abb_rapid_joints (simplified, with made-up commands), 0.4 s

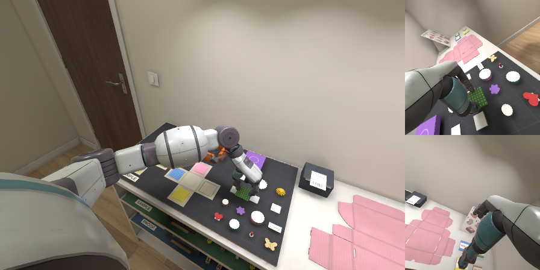R joints 80 70 -32 111 -107 94 -150, 631 -441 534, 0 0 -100, 100 0 0, 119, tips 21 -14 152, 30 130 154, 6 130 155. L joints 49 50 -43 100 86 -69 -51, 621 219 80, 1 0 -100, -16 99 0, 20, tips 21 -29 154, 23 -83 156, 9 -56 78. Torso joints 532. Base. Head 39 37. Camera 142 55 722, 62 51 -60, 63 -77 0
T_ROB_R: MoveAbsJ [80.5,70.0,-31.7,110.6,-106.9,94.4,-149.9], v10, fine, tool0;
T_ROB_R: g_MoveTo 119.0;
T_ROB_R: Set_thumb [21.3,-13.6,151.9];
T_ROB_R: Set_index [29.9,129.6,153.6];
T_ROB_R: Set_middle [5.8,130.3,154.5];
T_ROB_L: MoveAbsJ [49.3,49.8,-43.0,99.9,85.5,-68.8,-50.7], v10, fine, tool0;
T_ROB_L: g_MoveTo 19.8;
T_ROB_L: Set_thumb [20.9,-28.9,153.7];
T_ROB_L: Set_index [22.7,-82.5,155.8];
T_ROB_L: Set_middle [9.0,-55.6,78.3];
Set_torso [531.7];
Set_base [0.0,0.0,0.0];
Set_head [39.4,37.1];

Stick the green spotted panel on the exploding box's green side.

T_ROB_R: MoveAbsJ [80.4,69.9,-31.8,110.6,-107.0,94.4,-150.0], v10, fine, tool0;
T_ROB_R: Set_thumb [21.2,-13.5,151.9];
T_ROB_L: MoveAbsJ [43.3,58.5,-38.8,99.7,93.1,-67.7,-59.8], v300, fine, tool0;
T_ROB_L: g_MoveTo 4.3;
T_ROB_L: Set_thumb [22.1,-43.4,150.7];
T_ROB_L: Set_index [24.8,-67.2,151.9];
T_ROB_L: Set_middle [9.0,-55.6,78.1];
Set_base [0.1,-0.2,0.0];
